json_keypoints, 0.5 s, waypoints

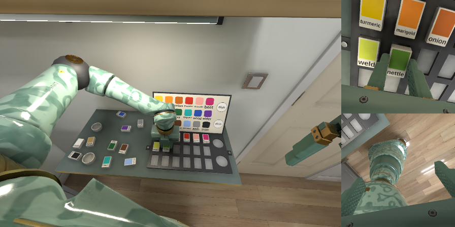R 294 -186 346, 0 0 -100, 0 -100 0, 110. L 384 176 37, -1 -1 -100, 35 -94 1, 29. Base. Head 24 46. Camera 112 33 567, 63 28 -72, 41 -91 0
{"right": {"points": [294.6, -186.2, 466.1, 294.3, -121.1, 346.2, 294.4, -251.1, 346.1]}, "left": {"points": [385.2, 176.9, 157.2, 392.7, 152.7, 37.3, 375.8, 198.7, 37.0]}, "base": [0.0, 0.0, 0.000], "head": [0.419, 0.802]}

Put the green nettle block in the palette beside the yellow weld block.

{"right": {"points": [294.4, -186.1, 466.1, 294.3, -121.0, 346.2, 294.3, -251.0, 346.1]}, "left": {"points": [384.8, 176.1, 147.5, 388.2, 165.5, 27.5, 381.1, 185.2, 27.4]}, "base": [0.1, 0.1, 0.000], "head": [0.417, 0.802]}
